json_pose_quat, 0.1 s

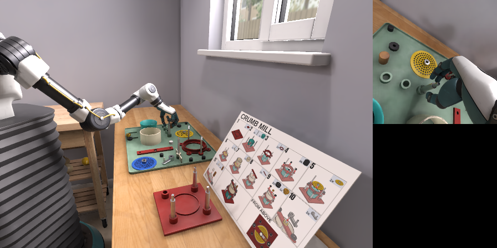R 537 -480 81, 0 0 -100, 50 -87 0, 29, tips 15 25 124, 23 69 126, 6 69 125, -10 40 66, -21 39 60. Base. Camera -410 -958 490, 87 34 -36, 37 -93 1
{"arm": {"position": [0.537, -0.480, 0.081], "rotation": [0.001, -0.966, -0.259, -0.001], "gripper": 0.029, "thumb": [0.015, 0.025, 0.124], "index": [0.023, 0.069, 0.126], "middle": [0.006, 0.069, 0.125], "ring": [-0.010, 0.040, 0.066], "little": [-0.021, 0.039, 0.060]}, "base": [0.000, 0.000, 0.000]}

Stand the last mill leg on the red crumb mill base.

{"arm": {"position": [0.537, -0.480, 0.075], "rotation": [0.000, -0.966, -0.259, -0.001], "gripper": 0.030, "index": [0.023, 0.070, 0.125]}}
